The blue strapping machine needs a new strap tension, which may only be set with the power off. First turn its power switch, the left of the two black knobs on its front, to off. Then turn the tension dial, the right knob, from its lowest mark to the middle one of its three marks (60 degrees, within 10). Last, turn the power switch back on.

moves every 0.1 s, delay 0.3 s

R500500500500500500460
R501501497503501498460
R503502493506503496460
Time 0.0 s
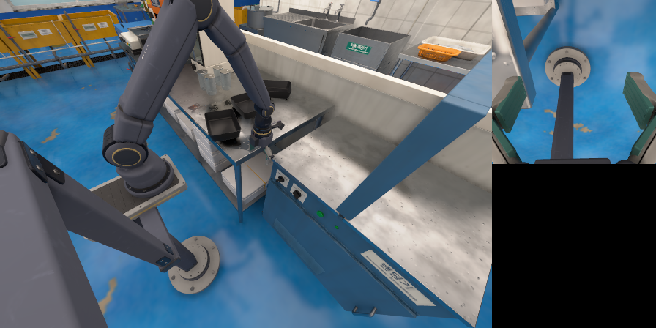C550 R516626369500600500562500421096e479507349

R504507491510505495500
R504513490514505493460
R505517489515506492460
R506520491515507492460
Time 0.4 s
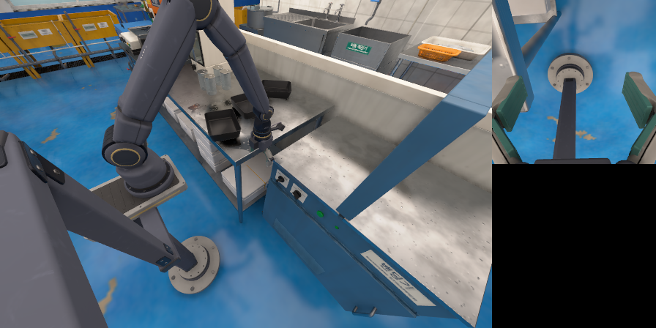C550 R516626368504600506560503420092e479506346

R506522493515507492460
R505522494515506491466
R505522495515506491500
R505522496515507492500
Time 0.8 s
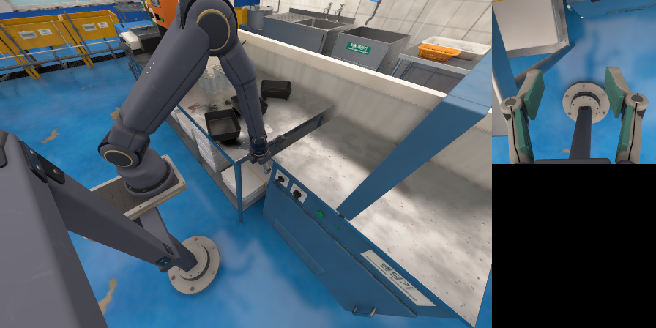C550 R519635364517595527552514416058e488510329

R505522498515506492500e515549452
R505521498515506491500e511550460
R506521498515507491500e509548472
R506522499515507492500e508545485
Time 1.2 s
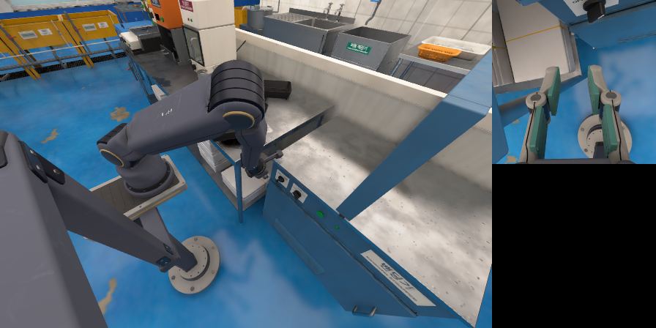C550 R521644361532584544546527416029e498527306

R505522499516506492500e508545492
R504521499515506492500e506545495
R504521500515506492500e503546496
R506521500515507491500e501548498
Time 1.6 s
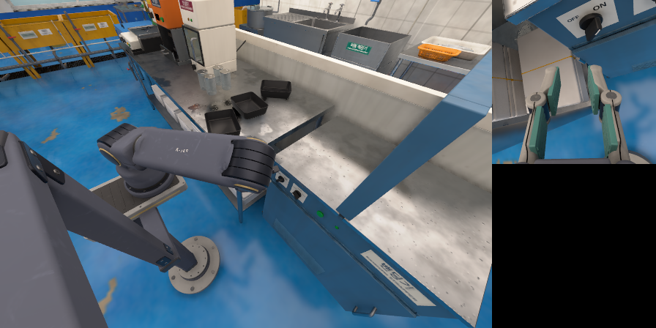C550 R524654361548566558542540419029e502548293

R506520500514507492500e499547501
R506519501514506492500e497546505
R506519502515506492500e496546509
R507519502515507492500e494545513
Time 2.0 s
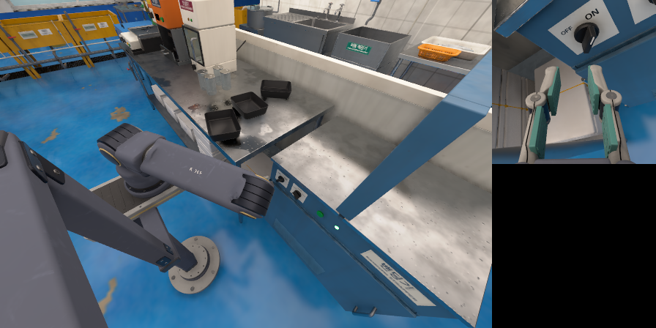C550 R526663361561545565541553426029e504569291

R508517502514507492500e493543516
R509515504514507492500e492540519
R509512505513506493500e492534520
R508507505511505494500e494525520
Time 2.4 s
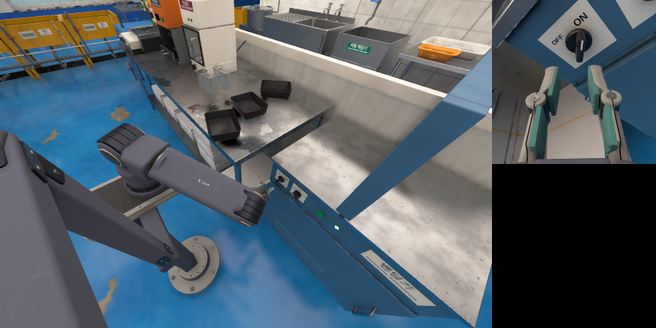C550 R530671362572521566541564435029e502589295

R506503504507504496500e497515515
hold
hold
R502499501
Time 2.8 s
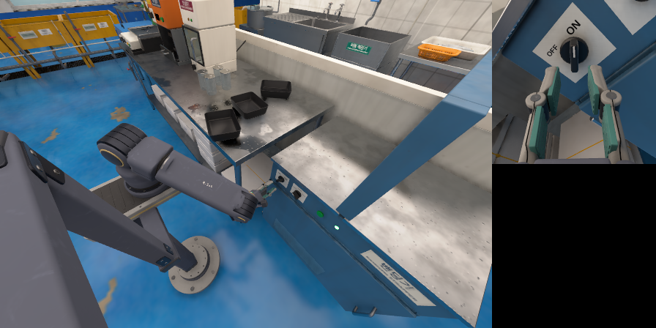C550 R533675364578501563544571444029e499604304

R510499507e505497514
R518500514e507496522
R519500515e505498517
R516499512500500500471
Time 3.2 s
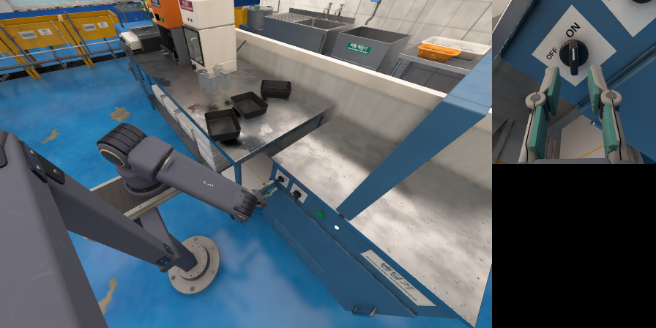C550 R534675365579500562543571445029e499605305

R510500508
R505500505
hold
R501500500
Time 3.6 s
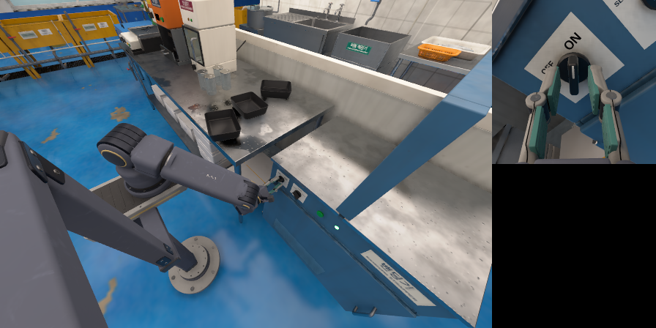C550 R542675370579500562544571445029e501604313

hold
hold
hold
hold
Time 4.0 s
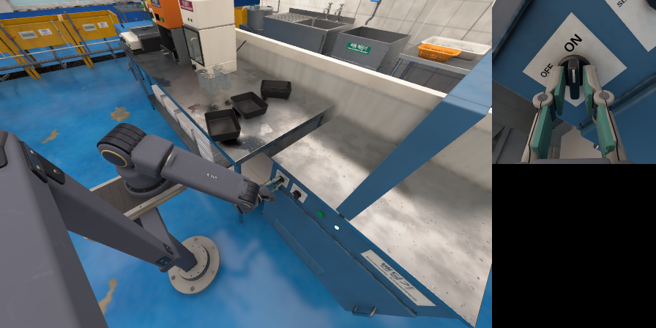C550 R543675371579500562544571445014e501604314

R500500500491500493500
R500500500480500484500
R500500500470500476500
R500500500463500471500
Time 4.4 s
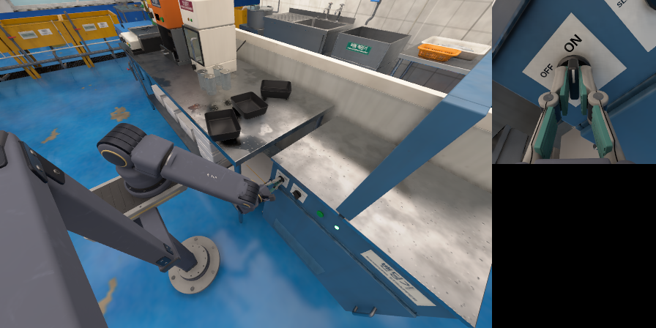C550 R543675371579500562544571445010e501604314

R500500499460500468500
R500500499459500467500
R500500499458500467500
R500500499460500469500
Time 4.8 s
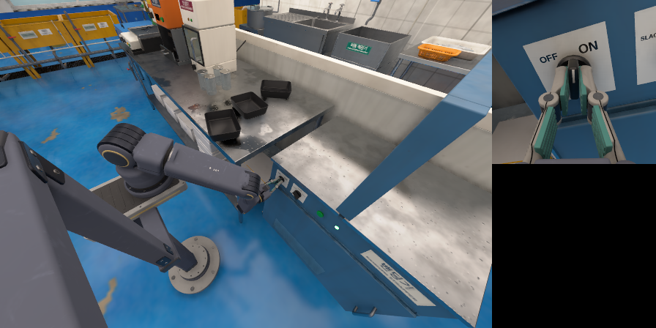C550 R543675371579500562561515422010e502602319

R500500499469500475500
R500500499479500483519
R500500499489500491500
hold
